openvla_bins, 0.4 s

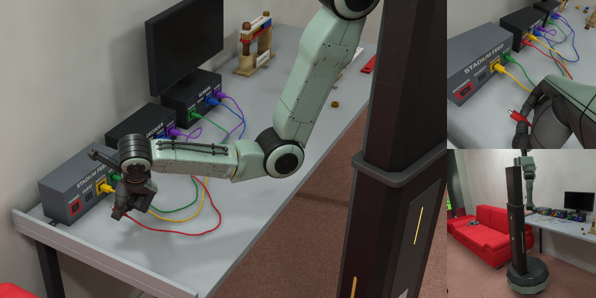R -254 167 1552, -38 85 37, 34 -24 91, 0, tips 21 42 128, 25 68 130, 8 54 76, -13 52 68. Base. Camera 1073, 0 -83 -56

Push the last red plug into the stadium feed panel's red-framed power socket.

87 144 150 120 153 143 1 128 128 128 128 128 128 128 128 128 128 128 128 128 128 128
